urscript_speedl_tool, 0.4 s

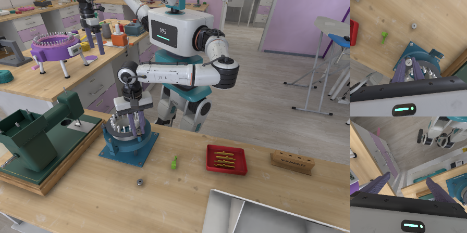R -447 382 1062, 0 100 0, 66 0 -75, 128. L -141 524 532, 0 100 0, -91 0 -41, 22. Base. Camera 685, 1 64 77, 100 -2 0

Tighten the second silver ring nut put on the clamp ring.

speedl(in_tool([0.000, 0.000, 0.000, 0.00, 0.00, 0.00]), a=5) # right
rq_move(0) # right
speedl(in_tool([0.001, 0.001, 0.000, 0.02, 0.01, 1.97]), a=5) # left
rq_move(255) # left
set_base([0.000, 0.000, 0.000])
